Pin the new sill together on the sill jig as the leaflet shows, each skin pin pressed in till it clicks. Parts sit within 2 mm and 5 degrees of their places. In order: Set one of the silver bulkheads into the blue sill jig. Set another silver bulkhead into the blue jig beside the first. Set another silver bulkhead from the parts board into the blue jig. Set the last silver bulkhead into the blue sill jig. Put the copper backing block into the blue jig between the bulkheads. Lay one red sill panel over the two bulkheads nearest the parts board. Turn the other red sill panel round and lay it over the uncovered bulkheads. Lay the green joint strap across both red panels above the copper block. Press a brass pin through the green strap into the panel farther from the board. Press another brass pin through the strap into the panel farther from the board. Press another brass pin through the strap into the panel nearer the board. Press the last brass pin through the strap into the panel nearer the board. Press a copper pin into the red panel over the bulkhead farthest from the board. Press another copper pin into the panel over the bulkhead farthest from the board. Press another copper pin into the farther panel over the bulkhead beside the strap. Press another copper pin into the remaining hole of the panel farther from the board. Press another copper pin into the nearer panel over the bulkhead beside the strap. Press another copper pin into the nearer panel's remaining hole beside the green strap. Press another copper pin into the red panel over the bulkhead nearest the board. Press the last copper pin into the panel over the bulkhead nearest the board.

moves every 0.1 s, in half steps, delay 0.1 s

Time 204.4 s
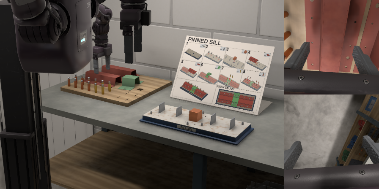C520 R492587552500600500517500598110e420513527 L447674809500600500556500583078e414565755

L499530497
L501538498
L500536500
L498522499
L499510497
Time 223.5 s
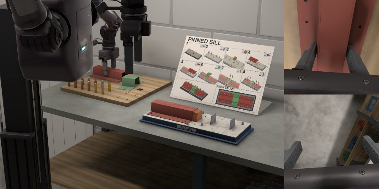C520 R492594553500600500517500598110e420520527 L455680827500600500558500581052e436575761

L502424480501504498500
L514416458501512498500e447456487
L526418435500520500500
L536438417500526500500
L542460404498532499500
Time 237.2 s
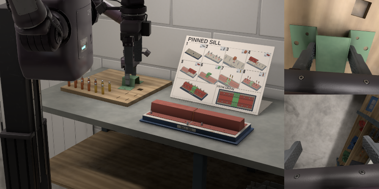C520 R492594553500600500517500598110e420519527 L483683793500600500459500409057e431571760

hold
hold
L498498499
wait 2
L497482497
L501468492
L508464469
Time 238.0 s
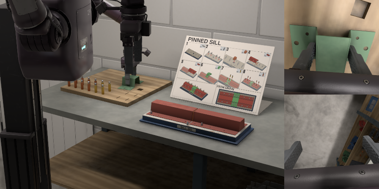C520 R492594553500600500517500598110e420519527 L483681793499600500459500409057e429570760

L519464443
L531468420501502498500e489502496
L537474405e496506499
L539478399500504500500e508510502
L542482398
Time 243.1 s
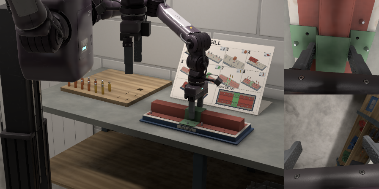C520 R492594552500600500517500598110e419520527 L549680678500600500445500416061e508577729

L500500500
hold
hold
hold
L496476501
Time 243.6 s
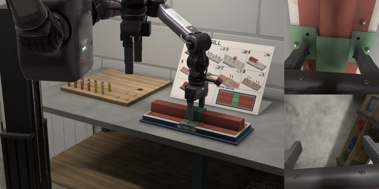C520 R492594552500600500517500598110e419520527 L549681678500600500445500416082e508577728

L495454503498500499460
L486450512498498499460
L469460525500494500460
L447470546502488501500
L429480561500482500460
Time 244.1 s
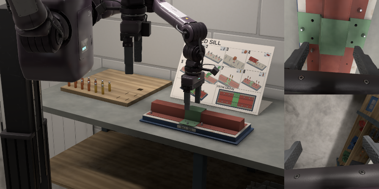C520 R492594552500600500517500598110e419520527 L543670683500600500449500414065e501573737

L421490569500474500462
L418494570500468500500
L419496568500464500500
L419498568500462500500
L418500570501458503500
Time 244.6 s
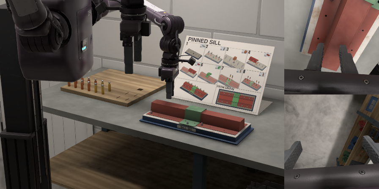C520 R492594552500600500517500598110e420520527 L521668702501600500478500402027e475576756

L419500568501454503500
L419498568500452500500
L419498568500450500500
L419500568500450500500
L419500568500450500500e379478496
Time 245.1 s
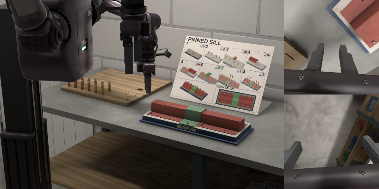C520 R492594552500600500517500598110e420520527 L498668721500600499524499403027e441579762

L419498568502452501500e390454483
L418496570502454501500e391456473
L418496570500456500500e387470461
L419498568500458500500e399476454
L417502567500460500500
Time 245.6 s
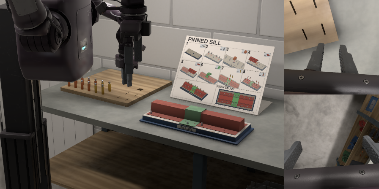C520 R492594552500600500517500598110e420520527 L476668740500600500564500423027e409569752

L419502568500464500500e432458450
L422504565500472500500e457442457
L428506560500478500500e481434467
L441508550500484500500e498444480
L456512538502490501500e507462492
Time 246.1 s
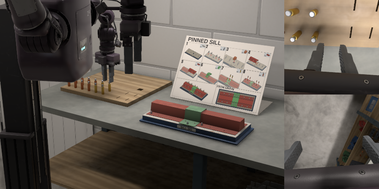C520 R492594552500600500517500598110e420519527 L455669757500600500581500442027e399554742

L471516524e511476499
L483516513500498500500e511488504
L492508506e508494502
L496502499
hold
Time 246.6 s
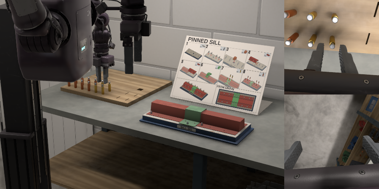C520 R492594552500600500517500598110e420520527 L451673761500600500583500444027e401551742

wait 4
L499500497
hold
hold
hold
L498514499e513498511
L498530499e531494521
L500540500e542496526
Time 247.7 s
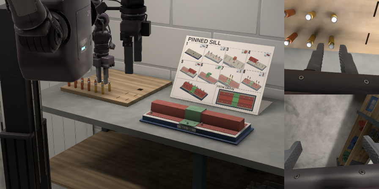C520 R492594552500600500517500598110e420520527 L451675760500600500583500444027e404551745

L500542500e542504526
L498532499e527508519
L496518499
L497508497
hold
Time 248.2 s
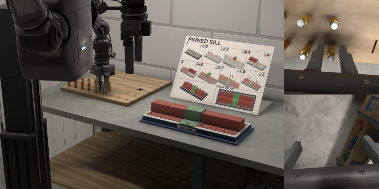C520 R492594552500600500517500598110e420519527 L451684760500600500583500444027e411552749

L498498499
L500498500500500500473
hold
hold
hold
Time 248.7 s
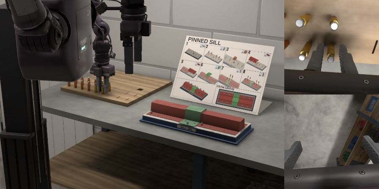C520 R492594552500600500517500598110e420520527 L452684760500600500583500444027e411552749

hold
hold
L498498499501500498500
L498498499
hold
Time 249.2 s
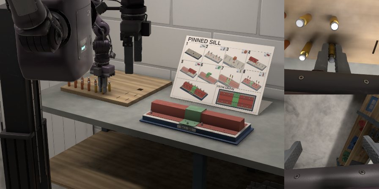C520 R492594552500600500517500598110e420520527 L451684760500600500583500444011e411552749

hold
L498484499
L499466497
L503452490e495466482
L513444481e497460478
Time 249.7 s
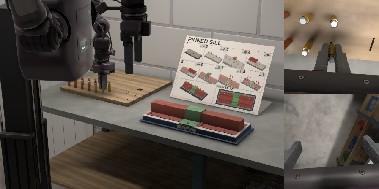C520 R492594552500600500517500598110e420519527 L452678760500600500583500444011e409547746

L535448459e502472486
L556458438e514494502
L570472426e525512521
L576484422e539526534
L577490420e556536541
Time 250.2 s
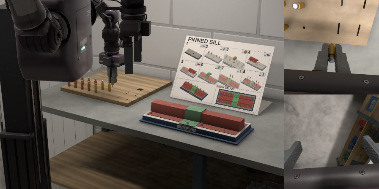C520 R492594552500600500518500598110e420520527 L468668743500600501583500444011e414547749

L577492420e569544546
L575494419e580554545
L575494419500498500500
L577494420
L577494420
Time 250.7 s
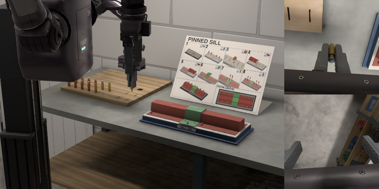C520 R492594552500600500517500598110e420520527 L490666722500600500583501444011e438562760

L575494419
L572494421
L560494433
L547496448
L538496456
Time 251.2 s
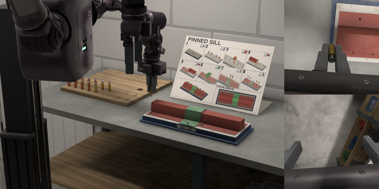C520 R493594552500600500517500598110e420520527 L509665703500600500583501444011e466579759

L541496452e569520474
L558494439e592504458
L574492428501498498500e605494442
L577494418e602490434
L576498416e593480427
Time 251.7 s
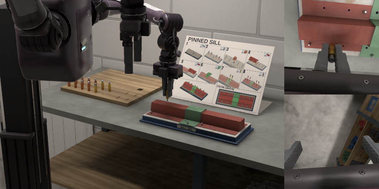C520 R492594552500600500517500598110e420520527 L527664686500600501584500445011e491581746

L573504419e588468419
L569510424e574464415
L559522435e560470421
L546532450498500499500e545484428
L529536469e528492452
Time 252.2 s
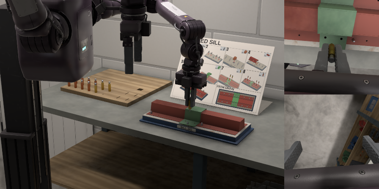C520 R492594552500600500517500598110e419520527 L545669667500600501584501445011e510573725

L513532487
L503526497
L497518501
L497506501
hold
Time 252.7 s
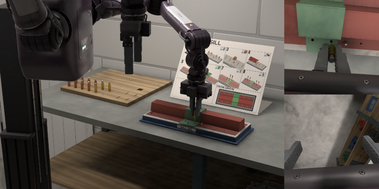C520 R492594552500600500517500598110e419519526 L547675665500600500584500445011e512574722

hold
hold
hold
L497498503
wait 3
L497502501
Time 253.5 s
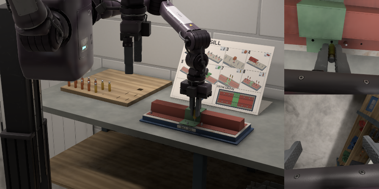C520 R492594552500600500517500598110e420519526 L547675665500600500584500445011e512574722

L497506501
L497510501
L497512501
L497514501
L497516501
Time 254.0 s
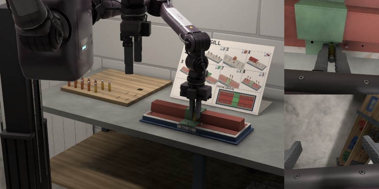C520 R492594552500600500517500598110e420519526 L547678665500600500584500445011e512576721

L497518501
L497522501
L497524501
L497526503
L497528503
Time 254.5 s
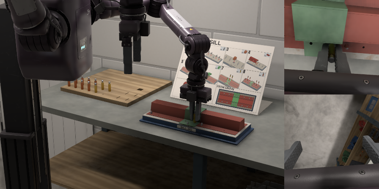C520 R492594552500600500517500598110e420519526 L547680665501600500584500445011e512577721

L497524503
L497512503
L497504503
L497500503
L497496501
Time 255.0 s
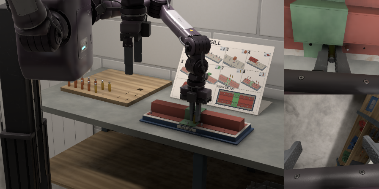C520 R492594552500600500518500598110e420519527 L547680665500600500584500445011e512577721

hold
hold
L497496501500500500516
hold
hold
hold
